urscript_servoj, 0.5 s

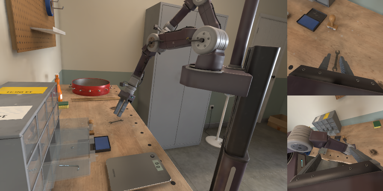R joints 10 19 119 57 63 69, 397 -51 433, 8 75 -66, 91 -33 -26, 110. L joints -25 87 64 131 -40 126, 514 119 60, 20 44 -88, 88 -48 -4, 36. Torso joints 923. Camera 6 883 467, 39 -87 -29, -90 -43 9
servoj([0.1826, 0.3271, 2.0734, 0.9959, 1.1022, 1.2105]) # right
rq_move(0) # right
servoj([-0.4276, 1.5141, 1.1168, 2.2925, -0.7008, 2.2070]) # left
rq_move(171) # left
set_torso([0.923])

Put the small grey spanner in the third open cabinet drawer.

servoj([0.1832, 0.3291, 2.0721, 0.9963, 1.1036, 1.2095]) # right
servoj([-0.4581, 1.6392, 0.9597, 2.2900, -0.7261, 2.2536]) # left
